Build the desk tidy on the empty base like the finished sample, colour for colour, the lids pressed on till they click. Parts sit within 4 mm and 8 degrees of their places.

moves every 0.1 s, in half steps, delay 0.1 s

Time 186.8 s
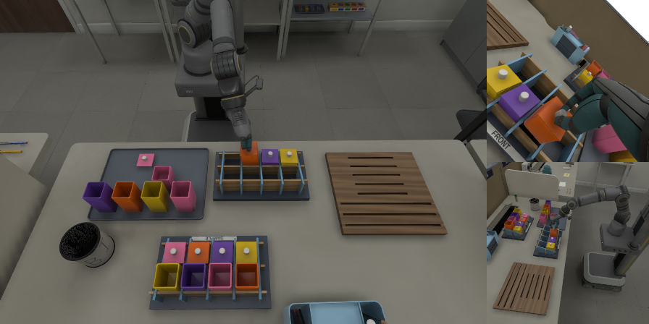C557 R501642357514599497514495401002t513528604i514549605m506537553e477577459

R503510497500500506500
R506510500499500508500
R507512499501500510500t501512497i502488496m500500499
R506510500499500508500
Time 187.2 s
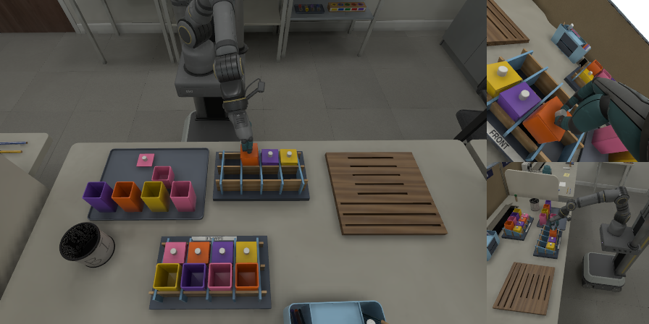C557 R502643357509600497514496401002t513528604i514549605m506537553e480578458

R507512502499500508500
R505512503499500508500
R504512502
R504512502501500507500
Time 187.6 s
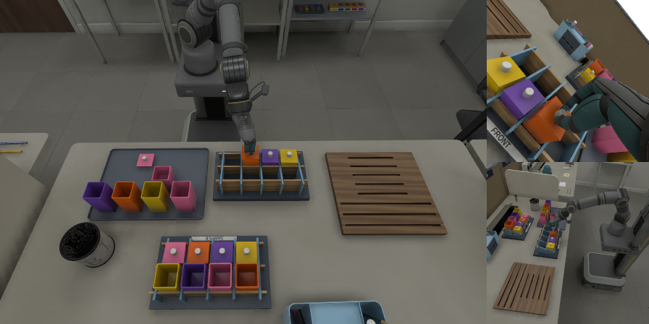C557 R503646357504600497515496401002t513529605i514549606m506537552e482579459

R503512503
R501512502
R498512501498500501500
R498512501
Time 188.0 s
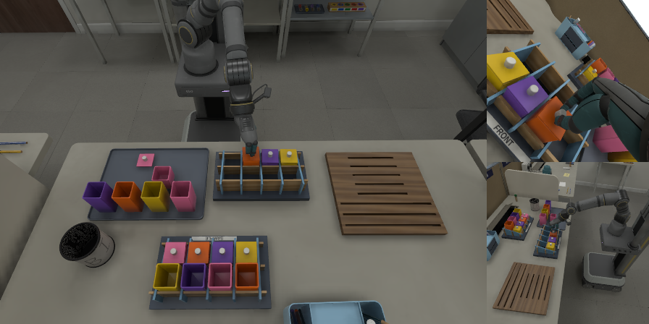C557 R503648357502600497514497401002t513529605i514549606m506537552e483580458

R500514500
R500514500501500502500
R500514500
R498512501
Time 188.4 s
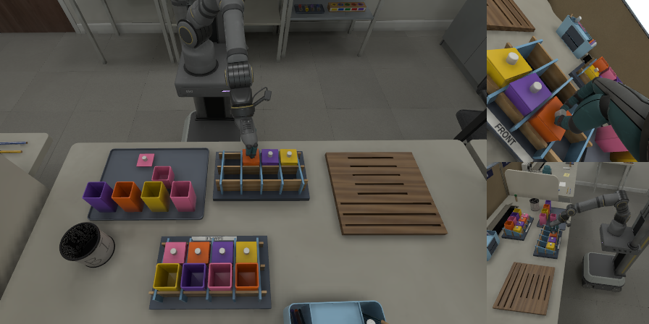C557 R503651357501600497514497401002t513529605i514549606m506537552e484581458

hold
hold
R499500498
hold
hold
R497500500
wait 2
Rt501508498i501492497
Rt500502499i500498499
Rt500499500i500501500
Rt500499500i500501500
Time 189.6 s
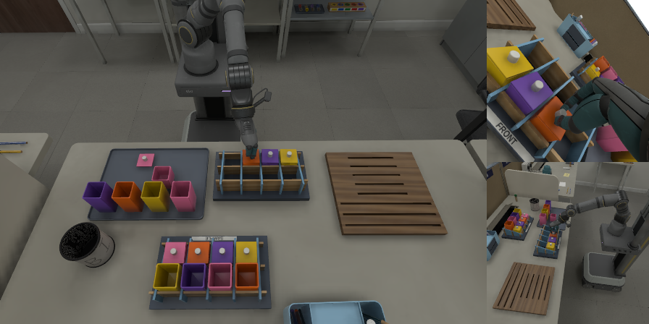C557 R503651358501600497514497401004t513528605i514551606m506537552e484581458

Rt500498500i500502500
Rt500497500i500502500
Rt500493500i500507500m500499502
Rt500492500i499506500m500499505
Rt500493500i499504500m499500506
Rt500495500m499501506
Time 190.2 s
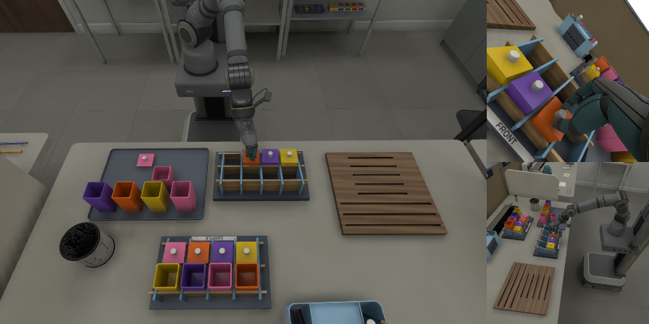C557 R503651358501600497514497401013t513521604i514557606m506536556e484581458

R497492500m500500505
R497472500m500500502
R487452501500502500500t500501500m500500502
R463446503t500503500
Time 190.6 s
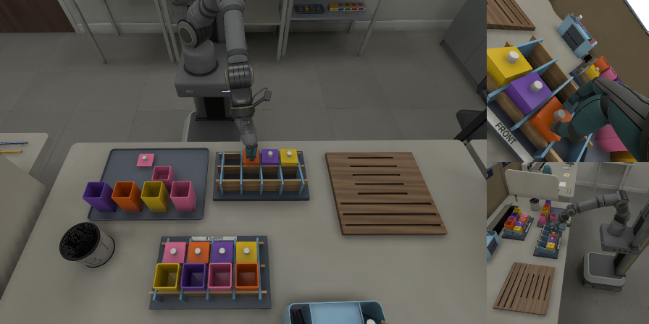C557 R503649358501600497514497401017t513518604i513558606m505537561e483580459

R430454505500504500500
R396474506500506500500m500500501
R376492508501506502500
R366506508503506500500
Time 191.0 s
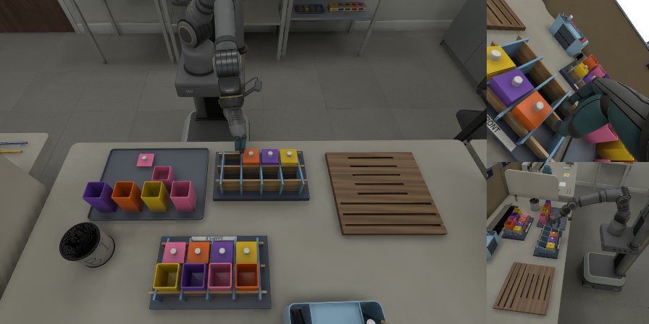C557 R493642358501600497512497401014t513520604i513558606m505537562e479576461

R365514510503506500500
R365516510501506502500
R365516510501506502500
R363516511501506502500
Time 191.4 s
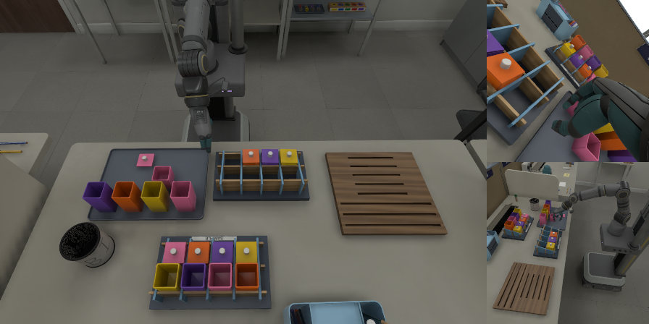C557 R467644361501600498508498400014t513521604i513558606m505537562e466572461

R362516510502506499500e461498486
R365516510502506499500
R365516510501506502500
R365518510501508502500
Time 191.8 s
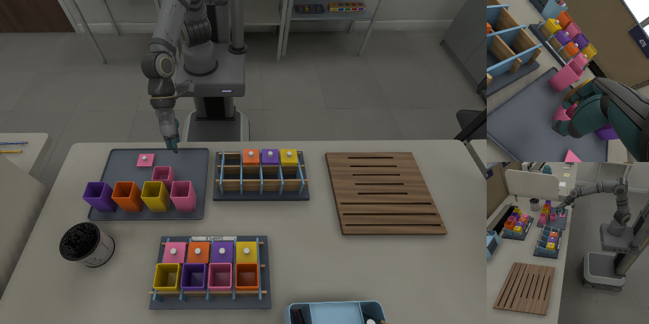C557 R443647362501600499505499400014t513521604i513558606m505537562e459572458

R372518509
R395520507500506500500
R423524506
R454522503
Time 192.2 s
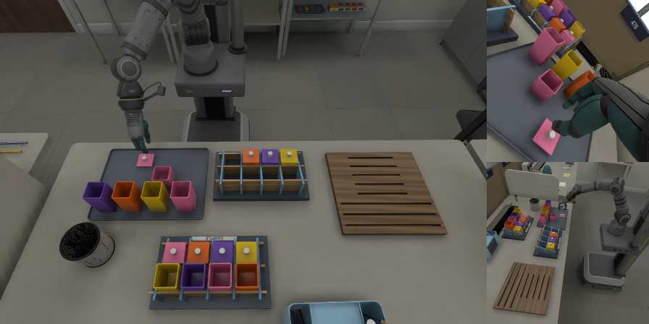C557 R423650364500600499501499400014t513521604i513558606m505537562e453574454

R477520501501502502500
R492512499
hold
hold
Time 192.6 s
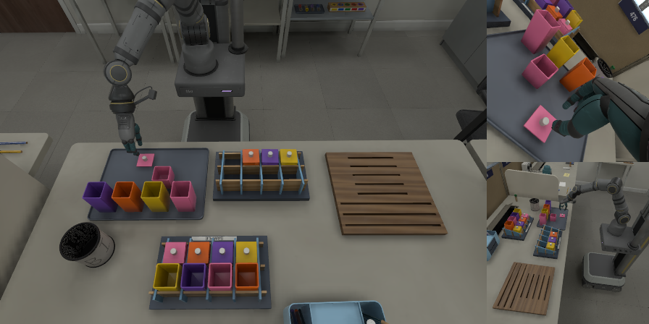C557 R418653365500600500500500400014t513521604i513558606m505537562e452575452

hold
R500516500
R500534500
R500550500
R500554500
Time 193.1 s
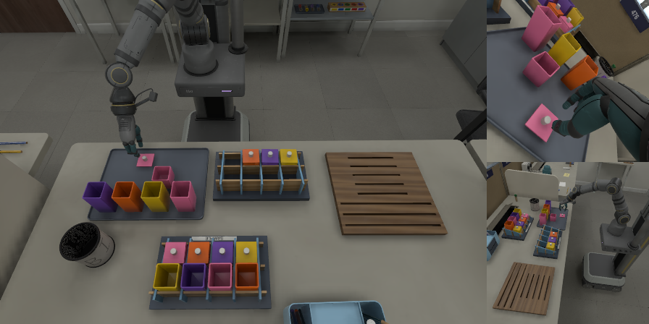C557 R418657365500600500500500400014t513521604i513558606m505537562e451576450

R500548500
R498540501
R500524500
hold
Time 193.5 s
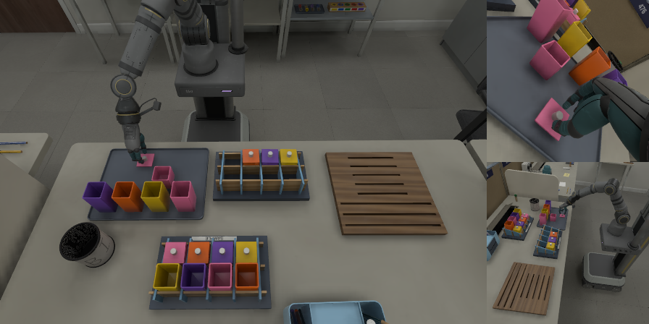C557 R418665365500600500500500400014t513521604i513558606m505537562e449578448

hold
hold
R500498500t500502500i500496500
Rt500505500i500494500
Ri500494500
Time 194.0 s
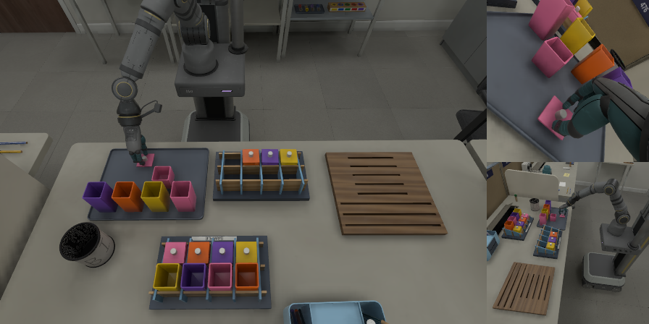C557 R418666365500600500500500400012t513522604i513556606m505537562e449578448

Rt500504500i500493500
Rt499504500i500493500
Rt500504500i501493500
Rt500502500i501496499
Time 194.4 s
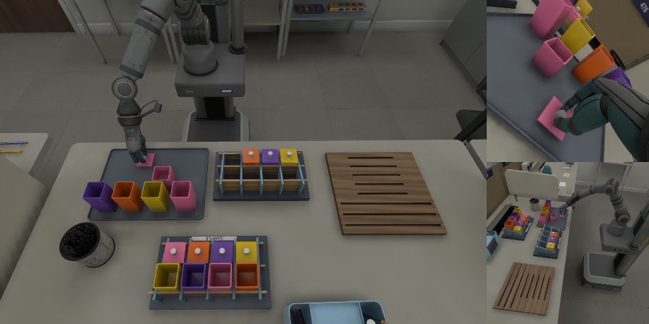C557 R418666365500600500500500400004t513526605i513549606m505537562e449578448

Rt501506498i502492497m500500499
Rt501511496i502488495m500500497
Rt501513496i501487495
R500496500t501514496i501487495m500500497
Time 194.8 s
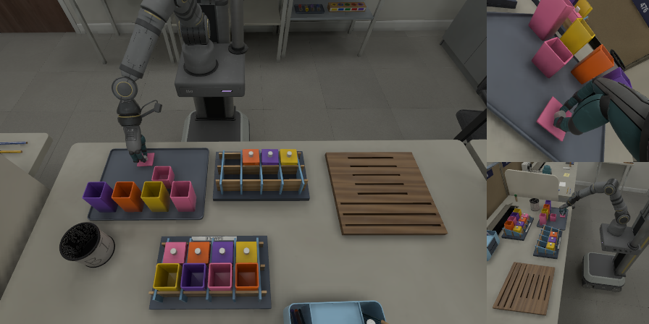C557 R418666365500600500500500400003t513526605i514548606m505537561e449578448

R500474500i502487495m500500497
R500448497t501512497i502489496
R511426488t501507498i501493498m500500497
R524418476i501494498
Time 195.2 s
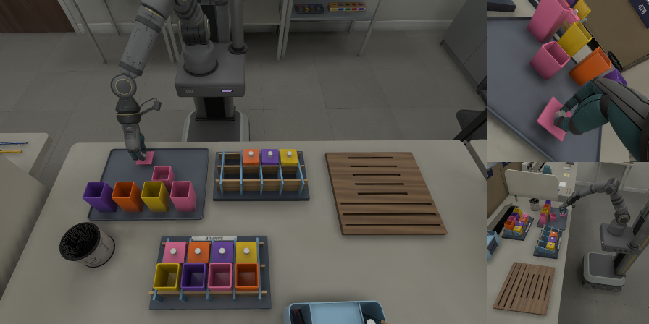C557 R418661364500600500500500400003t513526605i513547606m505537557e451576450

R545430455m500500498e534504497
R564448436
R576470425
R574482427
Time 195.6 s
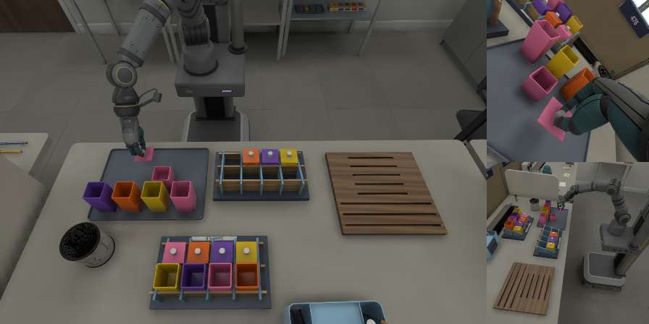C557 R425650358500600500500500400003t513526604i513548606m505537555e455576450

R560496441
R541504459
R521512479
R509512489
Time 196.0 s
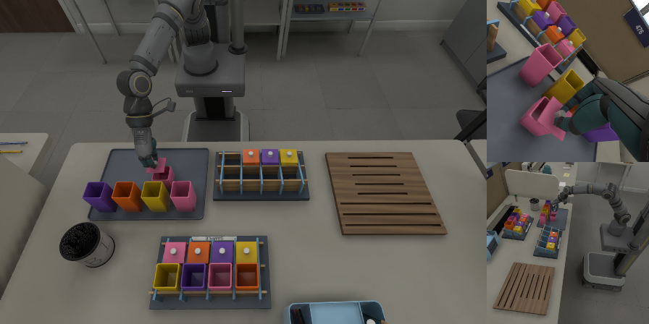C557 R436648347500600500500500400003t513527604i513548606m505537555e460582444

R505510496
hold
hold
hold
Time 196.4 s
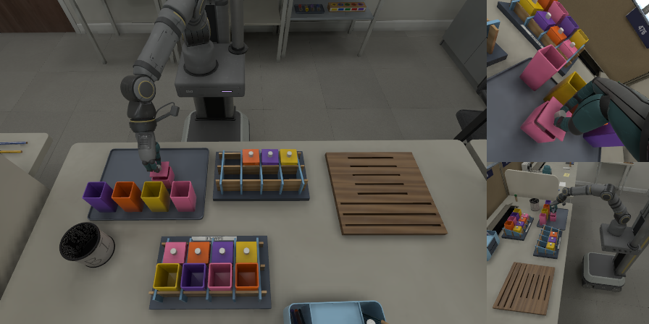C557 R438650345500600500500500400003t513527604i513548606m505537555e461583443

hold
R497504500500502500500
R499508498500504500500
R499512498500506500500
R499512498
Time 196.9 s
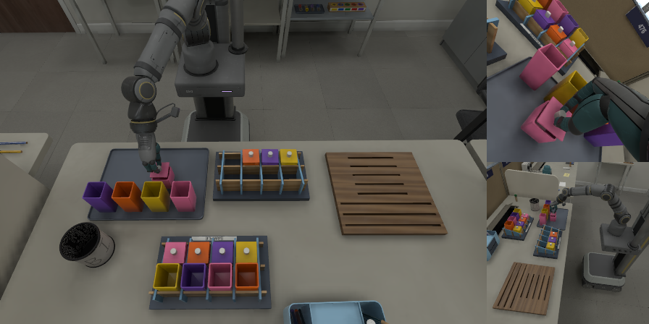C557 R437651345500600500498500400003t513527604i513548606m505537555e461583442

R499514498
R499514498
R500514500
R500514500
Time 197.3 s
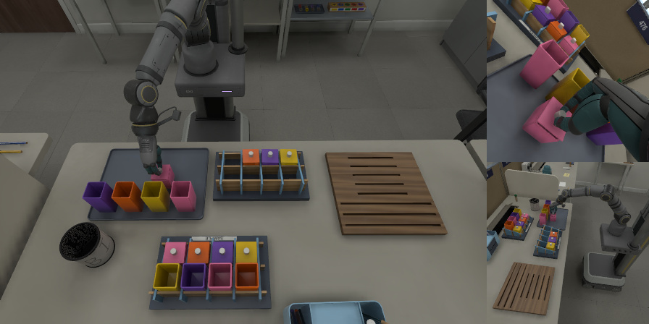C557 R437653345500600500497500400003t513527604i513548606m505537555e461584442

R500514500
R498514501
R498518501t502508498i501492498
R498522501t502509497i501491497
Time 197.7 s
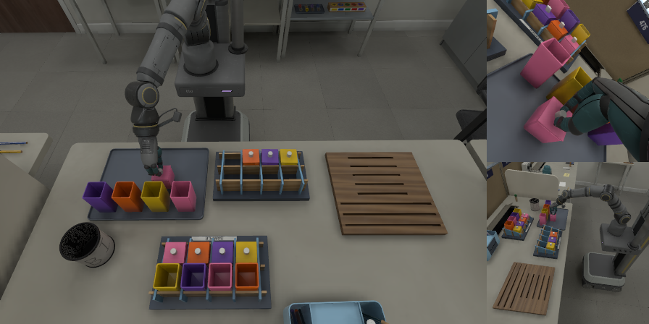C557 R437654345500600499497499400003t513526604i513548606m505537555e461584441

R498526501t502511497i502489496m500501499
R498530501t502513497i502489496m500501498
R500536503t501513496i503487495
R500540503
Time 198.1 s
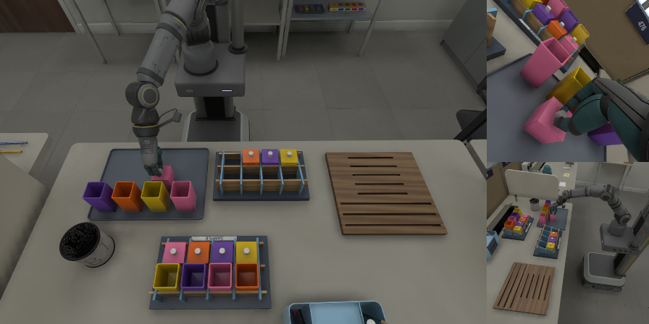C557 R437655345500600498497498400004t514526604i514547606m505538554e461584441

R501540502
R499502496500500500500
Ri500487495
hold
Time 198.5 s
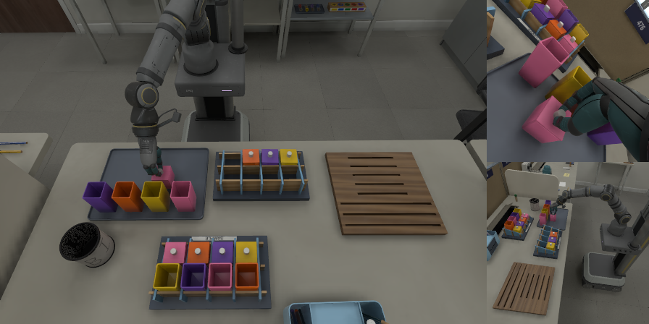C557 R437655345500600497496497400004t514526604i515547606m505538553e460584441

hold
R500504500
hold
R500498500
R501478502502500499500
R510456502
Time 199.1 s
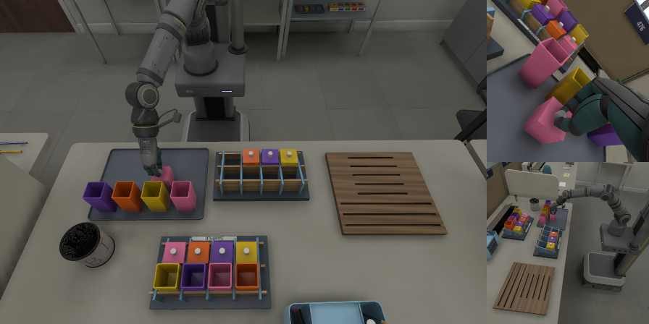C557 R437655344500600497496497400003t513526604i513547606m505538553e461584442

R533438511502500496500t501509498i502490497m500500499
R561434518500500494500t500506499i501493498m500499500
R588444524499500493500m500500501
R603456529499500493500t501508498i501492497
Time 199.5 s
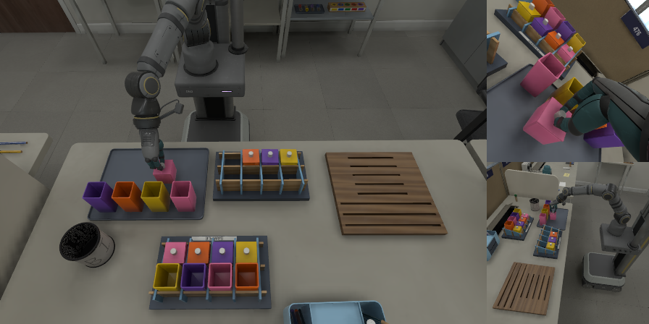C557 R444645346502600498496498400004t513526605i513547606m505537553e464579447

R611466530501500492500t501510497i502490496
R613472531501500492500t501511497i502489496
R613474531501502492500t501512497i502488496m500500499e540486542
R613476531501502492500t501511497i501490496
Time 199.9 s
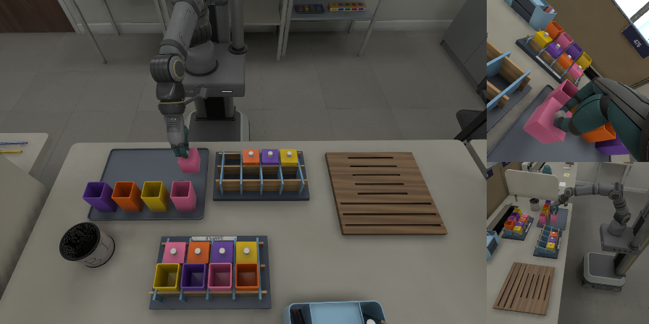C557 R461639351506600498496498400004t512526604i514547606m505538554e468576454

R609480530502500493500t501507499i501493498
R595486526500500494500m500500501
R571496520500500494500t501507498i501492497
R547504514t501509497i502491496
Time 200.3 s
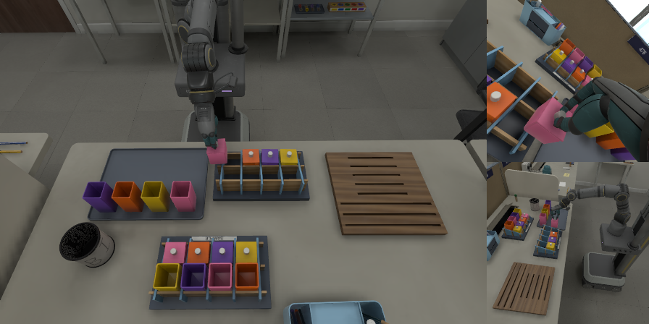C557 R480636356511599498496498400004t512526605i513547606m505538553e475575460

R525510507t501510497i502490496
R511510504t501507498i501493498
hold
R500502500m500499501
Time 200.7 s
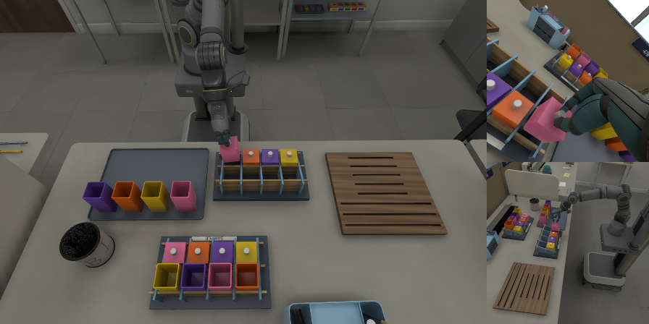C557 R487637358512599498495498400004t512526605i514547606m505538554e477575462

hold
R499500498
hold
R497500500500500497500
R498504501500502494500
R497506503501502492500
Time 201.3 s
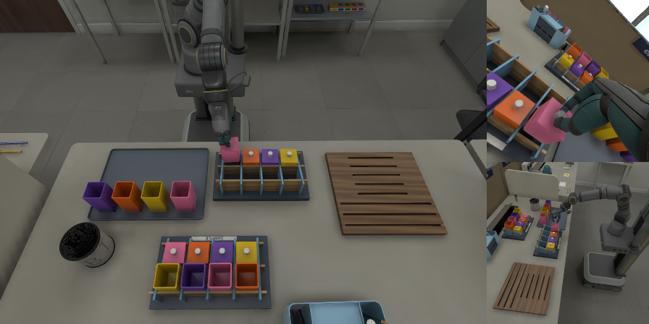C557 R487637358513599498495499400004t512526605i513547606m505537555e476575461

R498510501
R497512500
R497512500
R497512500
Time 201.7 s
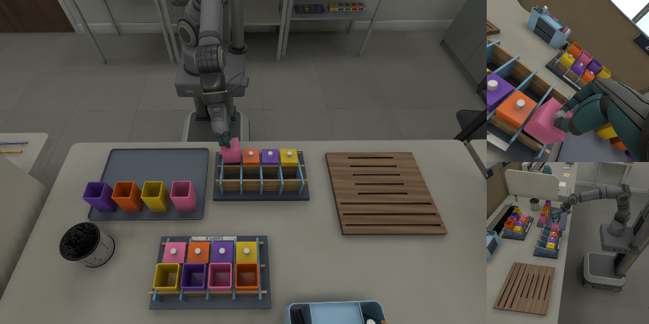C557 R487639358516599498495499400004t512526605i513547606m505537555e476575461

R497510497
R495506491
R492502488
R492502488
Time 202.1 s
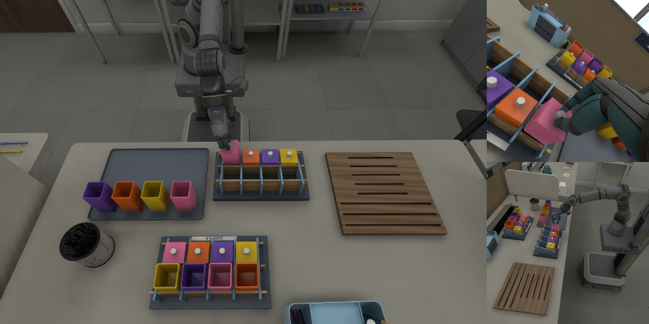C557 R487641357516599498495499400004t512526605i513547606m505537555e476575460

R496506493501500502500
R502510496501500504500
R504510499501500507500
R506510500499500508500
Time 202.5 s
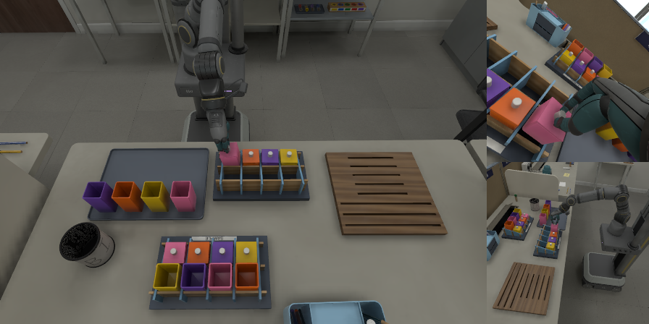C557 R486642356515599499495499400004t513526605i513547606m505537555e476576459

R507510502499500508500
R506512500499502508500
R506512500499500508500
R504512502499500508500
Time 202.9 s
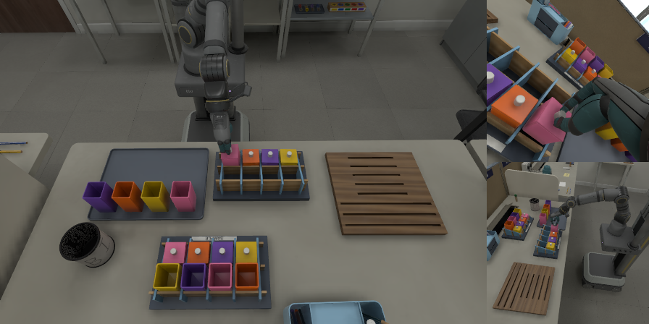C557 R488644356509600498494499400004t512526605i513547606m505537555e480578459

R505512503
R504512505500500506500
R503512503
R501512502500500503500
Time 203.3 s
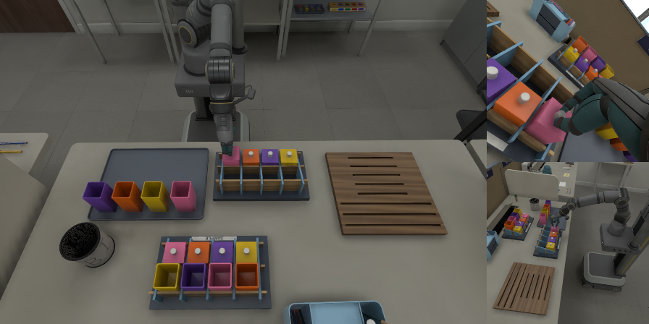C557 R489647357505600498494498400004t513526605i513547606m505537555e482578459

R500512500
R500514500t499507498
R498514501
R498514501501500502500
